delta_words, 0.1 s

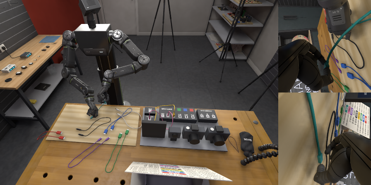R -395 907 723, -34 67 -66, 88 0 -47, 16, tips 14 18 91, 14 57 91, 5 36 62, -8 34 56, -18 33 50. L -272 788 755, 36 70 -62, 86 1 52, 3, tips 15 -27 90, 15 -48 92, 5 -37 53, -9 -36 47, -19 -36 43. Base. Camera 925, -2 68 74, 100 4 0

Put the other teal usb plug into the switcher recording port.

R down 10 close 5t500503500i500495500m500500500r500500501l500501499 L right 0 close 3t501495498i501505497m500500500r500500500l500500500 B500500500
